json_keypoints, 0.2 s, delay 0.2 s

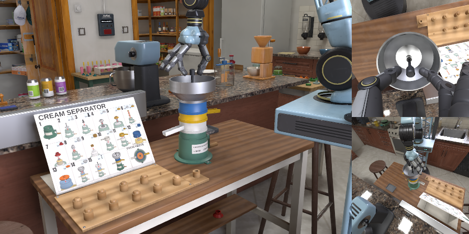R 608 98 374, 3 5 -100, 41 91 6, 44, tips 0 -35 176, 30 124 158, 0 32 178, -30 122 158. Base. Camera -263 1158 573, 65 -71 -28, -74 -67 -3
{"arm": {"points": [604.0, 92.3, 493.8, 594.8, 68.9, 372.2, 620.9, 127.2, 375.8], "thumb": [0.0, -34.7, 176.0], "index": [30.3, 123.9, 157.7], "middle": [0.0, 32.5, 178.1], "ring": [-30.3, 122.5, 158.5]}, "base": [0.0, 0.0, 0.000]}

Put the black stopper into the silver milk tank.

{"arm": {"points": [603.8, 92.3, 525.4, 594.6, 68.9, 403.8, 620.6, 127.1, 407.4], "thumb": [0.0, -34.4, 175.9], "index": [30.3, 124.1, 157.3], "middle": [0.0, 31.8, 178.1], "ring": [-30.3, 124.3, 157.1]}, "base": [-0.2, 0.0, 0.000]}
